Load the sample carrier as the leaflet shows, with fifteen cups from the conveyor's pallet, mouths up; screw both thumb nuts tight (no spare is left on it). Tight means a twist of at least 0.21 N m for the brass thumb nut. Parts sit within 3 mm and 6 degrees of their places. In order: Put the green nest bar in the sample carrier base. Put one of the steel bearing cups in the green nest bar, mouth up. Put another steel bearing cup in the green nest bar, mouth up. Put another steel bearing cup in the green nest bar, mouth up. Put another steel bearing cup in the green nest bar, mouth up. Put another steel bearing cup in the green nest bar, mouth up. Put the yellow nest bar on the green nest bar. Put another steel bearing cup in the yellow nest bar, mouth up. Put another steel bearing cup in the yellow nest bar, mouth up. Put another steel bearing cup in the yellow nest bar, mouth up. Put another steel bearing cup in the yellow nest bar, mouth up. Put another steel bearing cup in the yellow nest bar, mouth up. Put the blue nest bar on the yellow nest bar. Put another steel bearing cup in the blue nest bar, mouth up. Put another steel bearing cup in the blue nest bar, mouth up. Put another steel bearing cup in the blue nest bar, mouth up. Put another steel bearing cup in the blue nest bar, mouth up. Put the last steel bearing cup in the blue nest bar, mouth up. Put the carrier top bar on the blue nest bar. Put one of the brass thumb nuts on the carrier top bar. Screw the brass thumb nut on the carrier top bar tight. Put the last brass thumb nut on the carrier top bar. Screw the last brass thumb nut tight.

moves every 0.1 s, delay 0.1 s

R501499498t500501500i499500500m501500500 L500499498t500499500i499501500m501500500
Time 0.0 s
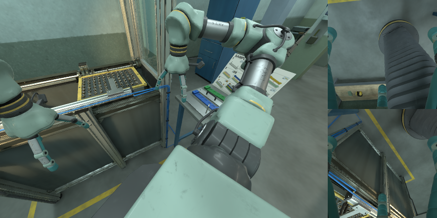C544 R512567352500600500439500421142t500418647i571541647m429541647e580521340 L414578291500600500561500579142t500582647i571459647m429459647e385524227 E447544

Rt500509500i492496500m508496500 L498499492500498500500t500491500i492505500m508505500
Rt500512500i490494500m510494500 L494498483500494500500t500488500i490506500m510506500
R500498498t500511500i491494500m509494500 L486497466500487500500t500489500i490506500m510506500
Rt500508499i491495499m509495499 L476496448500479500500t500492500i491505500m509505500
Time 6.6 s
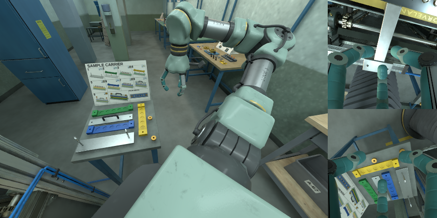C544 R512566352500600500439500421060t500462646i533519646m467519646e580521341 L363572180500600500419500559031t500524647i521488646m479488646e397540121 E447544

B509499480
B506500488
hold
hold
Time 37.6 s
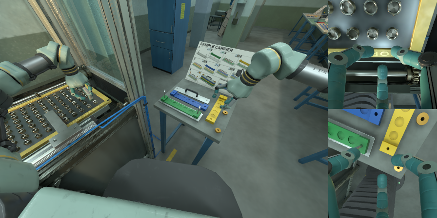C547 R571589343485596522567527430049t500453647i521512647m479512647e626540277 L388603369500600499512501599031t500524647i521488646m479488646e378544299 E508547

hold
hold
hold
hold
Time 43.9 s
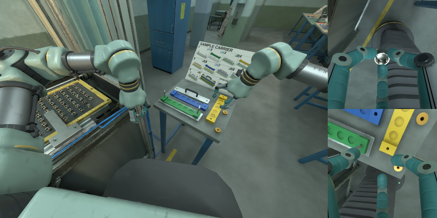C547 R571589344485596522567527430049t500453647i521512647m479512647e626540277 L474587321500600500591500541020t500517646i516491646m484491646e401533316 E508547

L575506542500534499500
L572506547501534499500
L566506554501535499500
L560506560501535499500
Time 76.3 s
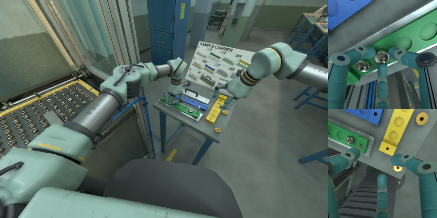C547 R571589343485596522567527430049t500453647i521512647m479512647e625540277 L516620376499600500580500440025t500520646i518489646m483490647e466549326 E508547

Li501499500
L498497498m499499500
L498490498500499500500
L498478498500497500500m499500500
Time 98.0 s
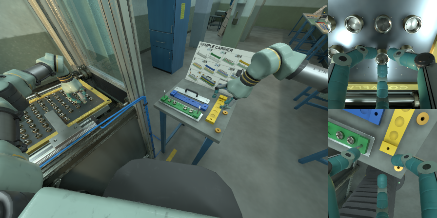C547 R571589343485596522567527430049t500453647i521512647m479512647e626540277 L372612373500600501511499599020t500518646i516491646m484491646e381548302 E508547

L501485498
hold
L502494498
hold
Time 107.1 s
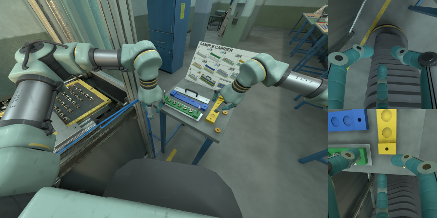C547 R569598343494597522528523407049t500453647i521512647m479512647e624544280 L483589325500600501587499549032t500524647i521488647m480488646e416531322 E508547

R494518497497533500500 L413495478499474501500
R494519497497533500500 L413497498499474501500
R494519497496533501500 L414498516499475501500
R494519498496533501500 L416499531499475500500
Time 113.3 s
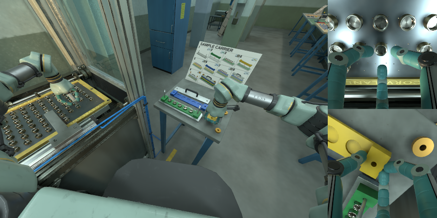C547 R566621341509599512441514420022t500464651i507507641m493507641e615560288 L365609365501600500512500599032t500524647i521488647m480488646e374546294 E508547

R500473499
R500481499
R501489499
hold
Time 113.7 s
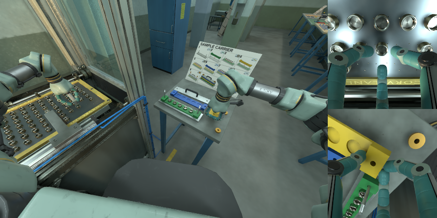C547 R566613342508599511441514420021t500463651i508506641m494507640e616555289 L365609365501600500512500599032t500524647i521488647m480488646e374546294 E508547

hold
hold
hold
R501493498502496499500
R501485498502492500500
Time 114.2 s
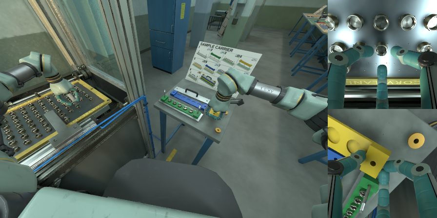C547 R566612341508599511441514420022t500463651i508506641m494507640e615554289 L365609365501600500512500599032t500524647i521488647m480488646e374546294 E508547

R501472498503483500500
R500460498503476501500
R498457499504468501500
R496459501504463501500
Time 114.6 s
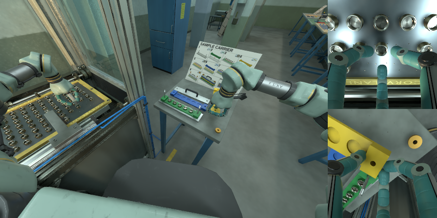C547 R566604341505599514458515411022t500463651i508506641m494507640e617550288 L365609365501600500512500599032t500524647i521488647m480488646e374546294 E508547

R492468503504460501500
R490476505504460501500
R488485507504460501500
R486490507504459502500
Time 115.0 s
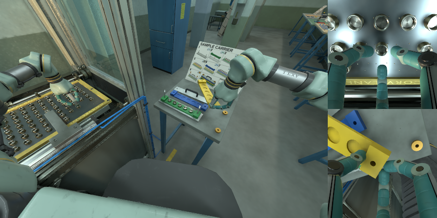C547 R563594343497598518499518402022t500463651i508506641m494507640e619543286 L365609365501600500512500599032t500524647i521488647m480488646e374546294 E508547

R485494508504459502500
R484496508505459502500
R484497508505460502500
R484498508504462502500
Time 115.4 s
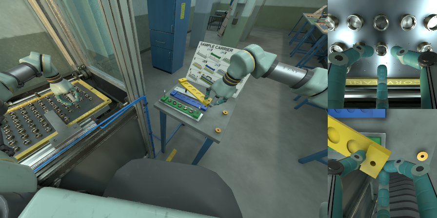C547 R558593346487598518542522412022t500463651i508506641m494507640e617542287 L365609365501600500512500599032t500524647i521488647m480488646e374546294 E508547

R487500507504468502500
R490501505503475501500
R494503503503484501500
R497505501502490501500
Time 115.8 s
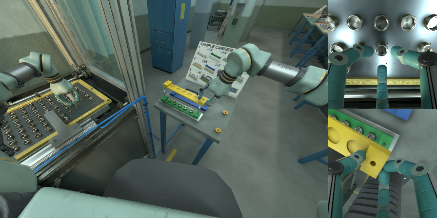C547 R553593348480597514570524433022t500463651i508506641m494507640e615542289 L365609365501600500512500599032t500524647i521488647m480488646e374546294 E508547

R499506500501495501500
R500506499500498501500
R500504499
R501502499
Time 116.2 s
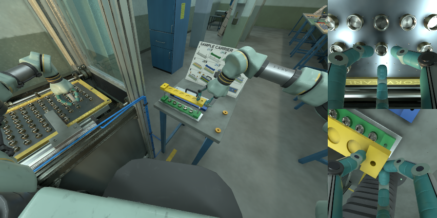C547 R553595349479597513574525437022t500463651i508506641m494507640e614543290 L365609365501600500512500599032t500524647i521488647m480488646e374546294 E508547

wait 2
R501498498
hold
R501499498
R501501498500500501500
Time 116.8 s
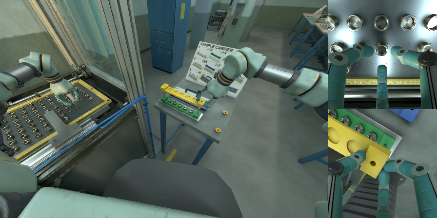C547 R553596349479597513574525437022t500463651i508506641m494507640e614544290 L365609365501600500512500599032t500524647i521488647m480488646e374546294 E508547

R500504499
R500505499500501501500
R500505499500501501500
hold
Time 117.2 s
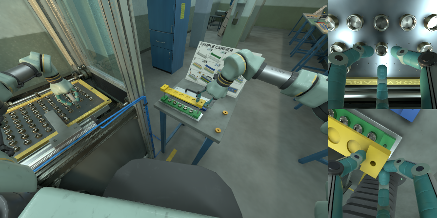C547 R552598349479597513573524436022t500463651i509506641m494507640e614544290 L365609365501600500512500599032t500524647i521488647m480488646e374546294 E508547

R501502498
R501501497
R501501497501499501500
R502501498
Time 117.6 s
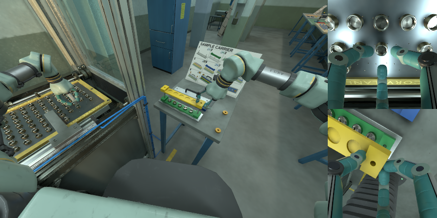C547 R552599349479597512573524436022t500463651i508506641m494507640e614545290 L365609365501600500512500599032t500524647i521488647m480488646e374546294 E508547

R502501499
R502501500500500501500
R501501500
R500501500500501501500
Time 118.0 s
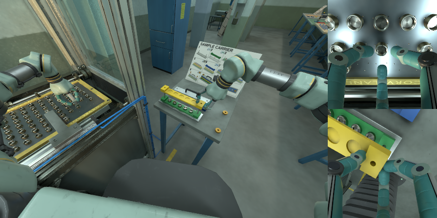C547 R553600349478597512573524437021t500463651i508506641m494507640e614546290 L365609365501600500512500599032t500524647i521488647m480488646e374546294 E508547

R499501499
R499500499501501500500
R499499498501501500500
R500499497
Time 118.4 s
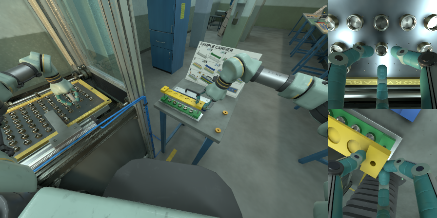C547 R552601349479597512573524436022t500463651i509506641m494507640e614546290 L365609365501600500512500599032t500524647i521488647m480488646e374546294 E508547

R501499497
R503498497501499501500
R502498498
hold
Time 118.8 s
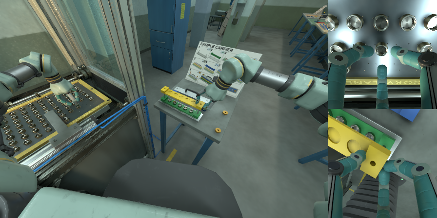C547 R552601349479597513573524436022t500463651i509506641m495506640e614546290 L365609365501600500512500599032t500524647i521488647m480488646e374546294 E508547

R501498499
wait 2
R501502499500500502500
R501506499500500503500
R502512499500500504500
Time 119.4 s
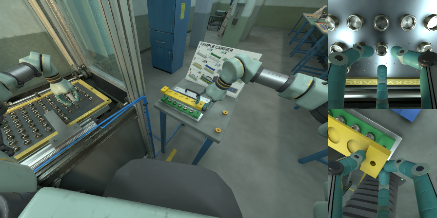C547 R552601349478597512573524436022t500463651i509506641m495507640e614547290 L365609365501600500512500599032t500524647i521488647m480488646e374546294 E508547

R502518499501499504500
R502523499
R501525499
R501525499
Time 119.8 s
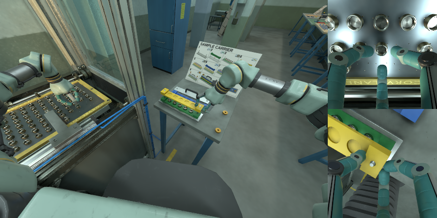C547 R553608349475596512573527437022t500463651i509506641m495507640e615551290 L365609365501600500512500599032t500524647i521488647m480488646e374546294 E508547

R501522499
R500517498
R500511498
R501506498
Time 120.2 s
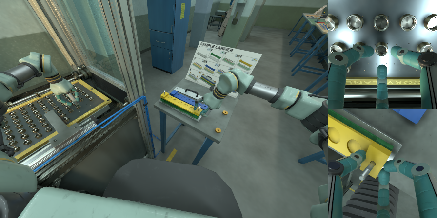C547 R553615349475596512573527437022t500463651i509506641m495507640e615555289 L365609365501600500512500599032t500524647i521488647m480488646e374546294 E508547

hold
hold
hold
Rt500496499i506504499m492505502
Rt500486498m494503499
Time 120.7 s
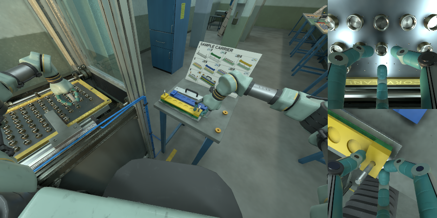C547 R553616349475596512573527437022t500463651i509506641m495507640e615557289 L365609365501600500512500599032t500524647i521488647m480488646e374546294 E508547

hold
R501499498500500500500t500486498i507504500m493503500
Rt500493498i509504504m488505505
Rt500500498i506502504m491503505
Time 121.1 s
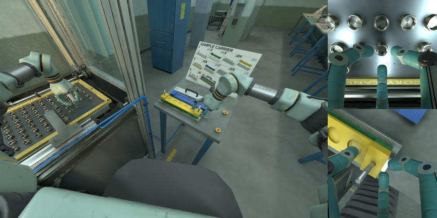C547 R553616349475596512573527437042t500448649i516511640m487510640e615557289 L365609365501600500512500599032t500524647i521488647m480488646e374546294 E508547

Rt500505498i502500503m495501503
Rt500506499i501500503m498500503
hold
Rt500502500
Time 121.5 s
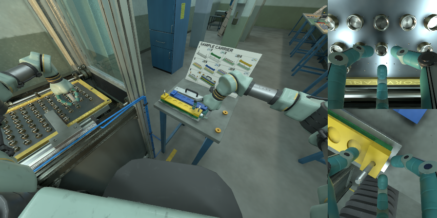C547 R553616349475596512573527437049t500452647i521512646m479513645e615557289 L365609365501600500512500599032t500524647i521488647m480488646e374546294 E508547

Rm500500501
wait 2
R501491499
R501480499
R501462499
R503448501
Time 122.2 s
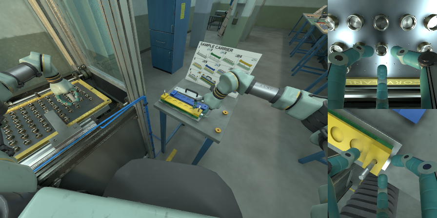C547 R553613349475596512573527437049t500453647i521512646m479513646e615555289 L365609365501600500512500599032t500524647i521488647m480488646e374546294 E508547

R514444508499500498500
R528448518499499496500
R542461528498497494500
R552473535498497493500
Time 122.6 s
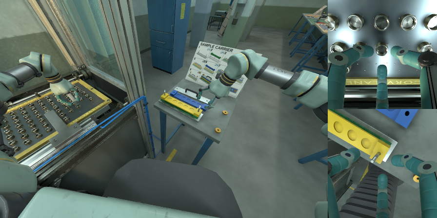C547 R558597353477597512574525437049t500453647i521512646m479513646e615545290 L365609365501600500512500599032t500524647i521488647m480488646e374546294 E508547

R556482538498497492500
R554486537499497492500
R545488530500497493500
R533491521500498495500
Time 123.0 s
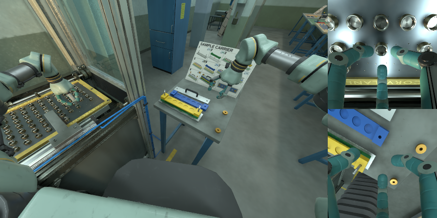C547 R575591365485598508578517439049t500453647i521512646m479513646e610537293 L365609365500600500512500599032t500524647i521488647m480488646e374546294 E508547

R520494511
hold
hold
hold
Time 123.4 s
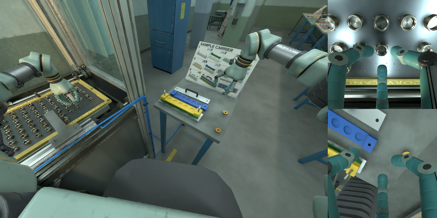C547 R582589369488599508579514440049t500453647i521512646m479513646e606535296 L365609365501600500512500599032t500524647i521488647m480488646e374546294 E508547

hold
L501502498
L501506498
L501511498500500501500
L501514498
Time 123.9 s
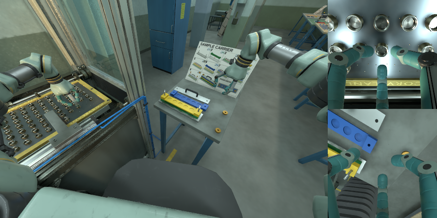C547 R582589370488599508579514440049t500453647i521512646m479513646e606535296 L365610365501600500512500599032t500524647i521488647m480488646e374546294 E508547

L502514498
L502511498
L501507498
hold
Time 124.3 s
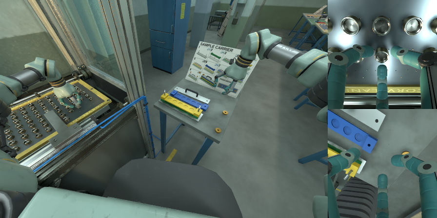C547 R582589370488599508579514440049t500453647i521512646m479513646e606535296 L365615364500600500512500599032t500524647i521488647m480488646e374548294 E508547

L501500498500499500500
L501498498
hold
hold
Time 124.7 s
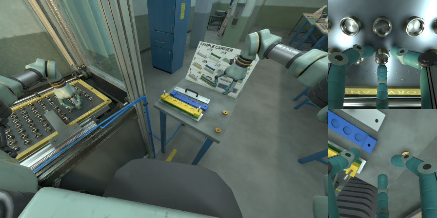C547 R582589369488599508579514440049t500453647i521512646m479513646e606535296 L365616364500600500511500599032t500524647i521488647m480488646e374549294 E508547

hold
hold
L501498498
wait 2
Lt500494500i495503500m504502501
hold
Lt500494500i495503500m504503500
Lt500499499i498501499
Lt500495498i494504497m506504497
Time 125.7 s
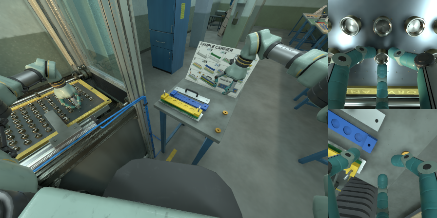C547 R582589369488599508579514440049t500453647i521512646m479513646e606535296 L365616364500600500511500599023t500518647i517490647m483490647e374549294 E508547

Li493504497m507504497
hold
L501497498t500495498
L501495498
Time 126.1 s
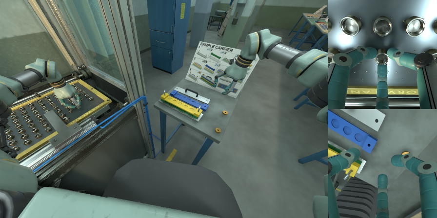C547 R582589369488599508579514440049t500453647i521512646m479513646e606535296 L365616364500600500511500599020t500518646i516491647m484491646e374549294 E508547

L501491498i494504497
L501486498
L501482498
L501480498
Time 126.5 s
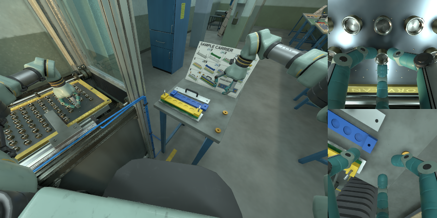C547 R582589369488599508579514440049t500453647i521512646m479513646e606535296 L365614364500600500511500599020t500517646i516491647m484491646e374548294 E508547

L502481499m507503497
L502484499
hold
hold
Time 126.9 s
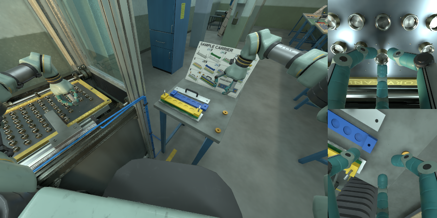C547 R582589369488599508579514440049t500453647i521512646m479513646e606535296 L365609364500600500511500599020t500517646i516491647m484490646e374545293 E508547

hold
L501498498
hold
L502497497
L510494494500502500500
L522489488500503500500
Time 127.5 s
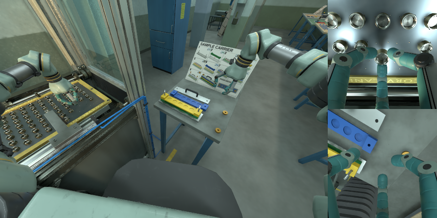C547 R582589369488599508579514440049t500453647i521512646m479513646e606535296 L366608364500600500511500599020t500517646i516491647m484490646e374545293 E508547

L540481480500505500500
R501499498 L555473472500507500500
L567467466500509500500m506504497
L573465462500510500500
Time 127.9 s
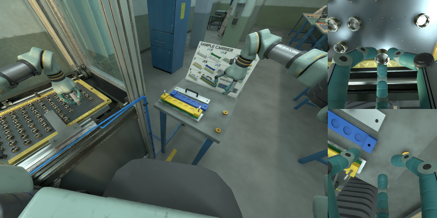C547 R582589369488599508579514440049t500453647i521512646m479513646e606535295 L378602358500600500517500599020t500517646i516491647m484490646e370543288 E508547

L576465461500510500500
L577467461500512500500e503485502
L578472459499515499500
L579478458499520499500
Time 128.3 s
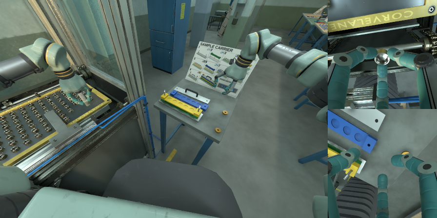C547 R582589370488599508579514440049t500453647i521512646m479513646e606535296 L402591347499600501529499596020t500518646i516491647m484491646e368540284 E508547

L579485456499525500500
L580490455499529500500
L580495454499532500500
L581497455499533499500
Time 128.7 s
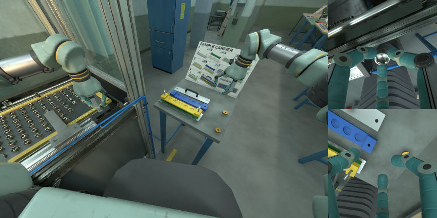C547 R582589370488599508579514440049t500453647i521512646m479513646e606535296 L428587333499600501554500584020t500518646i516491647m484491646e371536289 E508547

L582498456499534499500
L582499461499535499500
L584500473499536499500
L585502489499536499500
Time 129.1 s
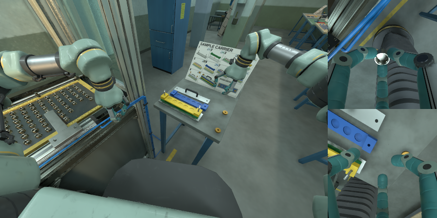C547 R582589370488599508579514440049t500453647i521512646m479513646e606535296 L453587320499600501581500558020t500518646i516491647m484491646e383533302 E508547

L585503509499536499500
L583505524499535499500
L581506536499535499500
L578506542500535499500
